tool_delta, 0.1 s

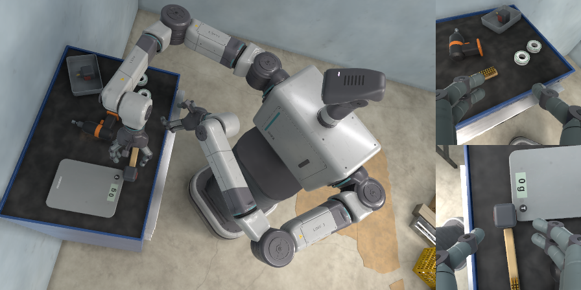R -59 1029 329, -7 94 -34, -98 -1 17, 65, tips 0 -42 145, 12 41 146, -12 40 146. L 70 996 496, -61 66 43, 58 0 82, 64, tips 0 41 145, 12 -40 146, -12 -40 146. Camera 1142, 21 91 36, 97 -23 0

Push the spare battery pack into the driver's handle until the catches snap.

R506495504502500498501t500499500i500500500m500500500 L500501500500500500501t500499500i500500500m500500500
